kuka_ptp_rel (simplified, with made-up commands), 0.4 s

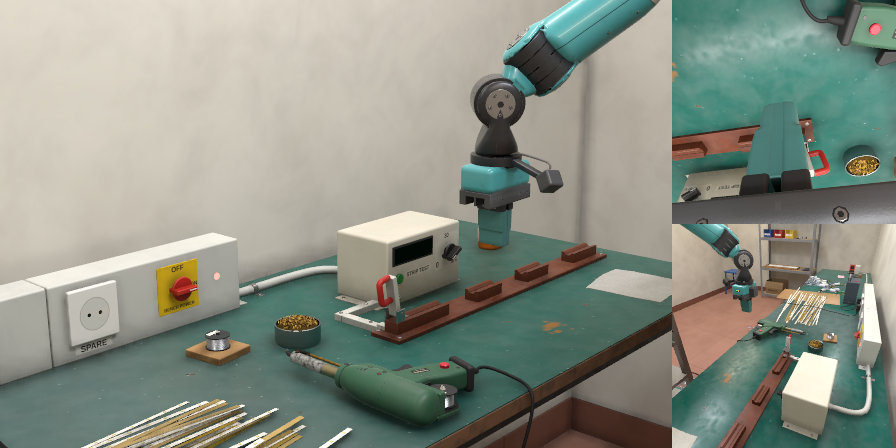R joints -42 35 99 0 45 42, 586 218 198, 0 -1 -100, 0 100 -1, 0. Torso joints 666. Camera -177 1321 558, 67 -69 -25, -72 -69 -1

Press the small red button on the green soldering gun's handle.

PTP_REL {A1 -5.50, A2 11.75, A3 -10.47, A4 0.00, A5 -1.28, A6 5.50}
GRIP(0.2)
